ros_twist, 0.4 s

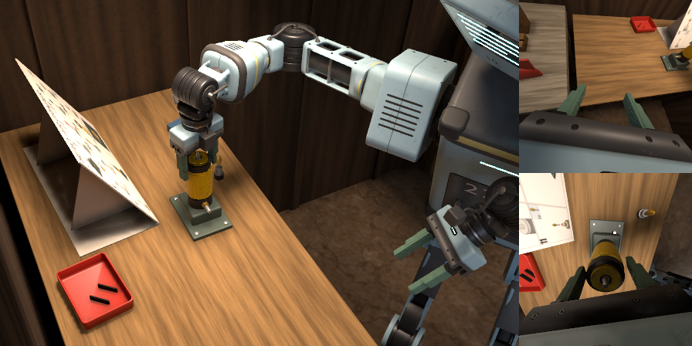R 249 -635 155, 0 0 -100, -96 28 0, 72. L 343 -127 226, 45 -55 -70, -78 -63 -1, 68. Base. Camera 1080 -54 1078, -65 -34 -68, -49 87 4

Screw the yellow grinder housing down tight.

right_twist: {linear: {x: 0.000, y: 0.000, z: 0.001}, angular: {x: 0.01, y: 0.01, z: 1.43}}
right_gripper: {position: 0.034}
left_twist: {linear: {x: 0.000, y: 0.000, z: 0.000}, angular: {x: 0.00, y: 0.00, z: 0.00}}
left_gripper: {position: 0.068}
cmd_vel: {linear: {x: 0.000, y: 0.000}, angular: {z: 0.000}}
